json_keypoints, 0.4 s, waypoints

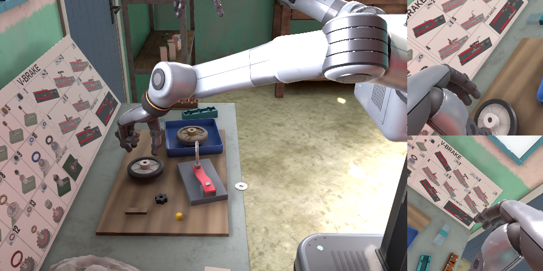R 576 -192 331, 0 0 -100, 100 0 0, 96, tips 17 -13 122, 29 106 123, 6 107 125, -18 107 121. L 702 147 91, 0 0 -100, -91 41 0, 49, tips 17 -14 124, 26 -79 125, 6 -79 125, -13 -40 67. Camera 522 952 581, 4 -87 -49, -100 -3 -1
{"right": {"points": [575.7, -192.4, 451.4, 517.6, -192.4, 331.4, 633.6, -192.5, 331.3], "thumb": [16.9, -12.7, 121.9], "index": [29.1, 106.0, 123.5], "middle": [5.6, 107.0, 124.6], "ring": [-18.0, 106.8, 121.1]}, "left": {"points": [702.6, 147.0, 210.6, 671.0, 160.7, 90.7, 733.4, 132.6, 90.6], "thumb": [17.1, -14.3, 123.7], "index": [26.5, -79.4, 125.0], "middle": [5.6, -79.2, 124.7], "ring": [-13.1, -39.9, 66.9]}}

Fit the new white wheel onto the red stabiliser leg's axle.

{"right": {"points": [575.3, -192.7, 451.5, 517.2, -192.7, 331.5, 633.2, -192.8, 331.4]}, "left": {"points": [702.6, 146.6, 197.3, 673.9, 159.4, 77.3, 730.9, 133.7, 77.2], "thumb": [17.1, -18.3, 123.7], "index": [26.5, -75.4, 125.0], "middle": [5.6, -75.2, 124.7], "ring": [-13.4, -40.7, 66.1]}}
